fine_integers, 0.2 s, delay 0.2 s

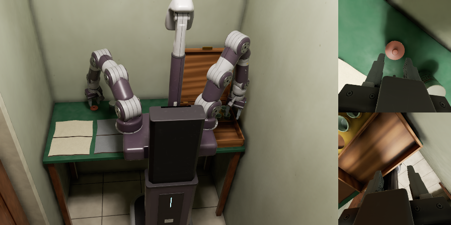R 181 -381 211, -1 1 -100, -50 -87 -1, 51. L 506 398 65, 18 8 -98, 41 -91 0, 41. Base. Camera -1055 196 1350, 74 -13 -66, -13 -99 6
18077,-38105,21094,-30236,8118,134,5116,50593,39830,6476,-30140,-6397,-3082,4089,0,0,0

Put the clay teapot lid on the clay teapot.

18091,-38086,21094,-30244,8115,134,5116,51574,40241,3678,-30361,-6452,-2451,3488,-5,-5,0
